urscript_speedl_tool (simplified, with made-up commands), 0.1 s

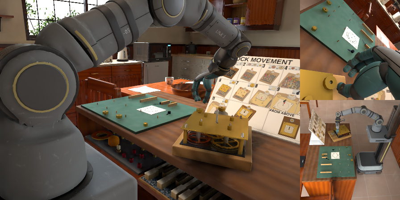R 181 193 735, 0 100 1, -52 0 85, 21, tips 14 24 103, 20 58 104, 5 58 104. Base. Camera 323, 0 26 97, 100 -1 0

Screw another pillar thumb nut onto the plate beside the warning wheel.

speedl(in_tool([-0.004, -0.007, -0.001, 0.02, 0.02, -0.10]), a=5)
rq_move(155)
set_thumb([0.000, 0.000, 0.000])
set_index([0.000, 0.000, 0.000])
set_middle([0.000, 0.000, 0.000])
set_base([0.000, 0.000, 0.00])
